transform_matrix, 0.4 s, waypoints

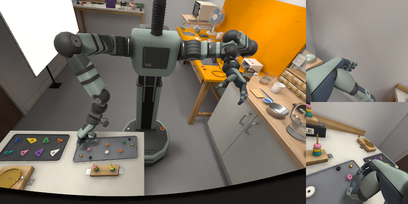R 480 -325 29, 30 15 -94, 44 -90 0, 12, tips 14 22 90, 14 57 91, 6 36 62, -8 34 55. L 456 260 351, 60 -61 -52, -68 -73 8, 81, tips 13 10 103, 18 -89 104, 3 -89 105, -11 -90 102. Base. Camera 861 -95 682, -72 11 -68, 7 99 9
right matrix: 0.847 0.436 0.303 0.480 0.409 -0.900 0.152 -0.325 0.339 -0.005 -0.941 0.029; gripper: 0.012; thumb: 0.014 0.022 0.090; index: 0.014 0.057 0.091; middle: 0.006 0.036 0.062; ring: -0.008 0.034 0.055
left matrix: 0.424 -0.677 0.601 0.456 -0.304 -0.732 -0.610 0.260 0.853 0.076 -0.516 0.351; gripper: 0.081; thumb: 0.013 0.010 0.103; index: 0.018 -0.089 0.104; middle: 0.003 -0.089 0.105; ring: -0.011 -0.090 0.102
base: 0.000 0.000 0.000

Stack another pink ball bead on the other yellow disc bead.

right matrix: 0.847 0.436 0.303 0.494 0.409 -0.900 0.152 -0.325 0.339 -0.005 -0.941 0.009; gripper: 0.013; index: 0.015 0.057 0.091
left matrix: 0.423 -0.677 0.602 0.456 -0.304 -0.732 -0.610 0.260 0.854 0.075 -0.515 0.351
